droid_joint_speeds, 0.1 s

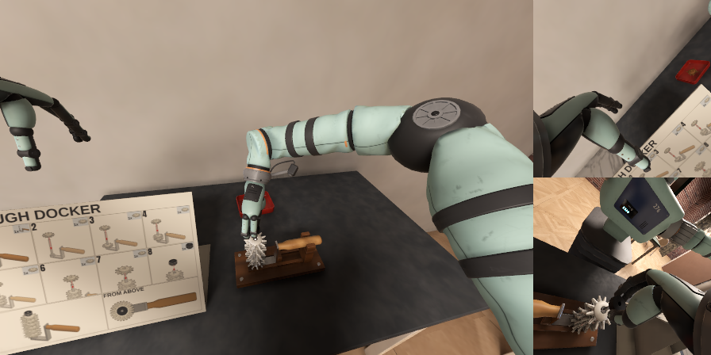R joints 124 36 -115 75 -45 97 35, 468 -33 181, -1 0 -100, -90 44 1, 21, tips 12 23 104, 20 56 105, 5 57 105. L joints 108 87 -55 108 128 -113 85, 490 276 396, 0 0 -100, -100 0 0, 81, tips 13 10 103, 18 -89 104, 3 -90 105. Torso joints 195. Base. Camera 185 -12 532, 81 -13 -58, -14 -99 3

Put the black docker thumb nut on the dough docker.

[0.00, 0.00, 0.00, 0.00, 0.00, 0.00, 0.00, 0.92, 0.000, 0.000, 0.000, 0.000, 0.000, 0.000, 0.000, 0.000, 0.000, 0.00, 0.00, 0.00, 0.00, 0.00, 0.00, 0.00, 0.00, 0.000, 0.000, 0.000, 0.000, 0.000, 0.000, 0.000, 0.000, 0.000, 0.000, 0.000, 0.000, 0.00]
